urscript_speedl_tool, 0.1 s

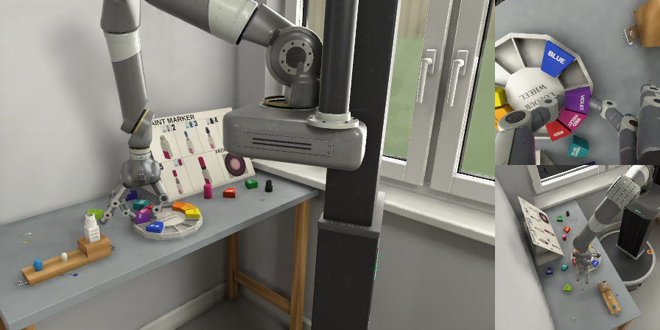R -310 497 1040, -3 100 -1, -97 -3 -25, 36, tips 0 -31 175, 30 107 171, 0 28 178, -30 94 176. Camera 541, 0 31 95, 100 -1 0

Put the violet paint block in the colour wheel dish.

speedl(in_tool([0.000, 0.000, 0.000, 0.00, 0.00, 0.00]), a=5)
rq_move(217)
set_thumb([0.000, -0.040, 0.000])
set_index([0.000, 0.000, 0.000])
set_middle([0.000, 0.070, 0.010])
set_ring([0.000, 0.000, 0.000])
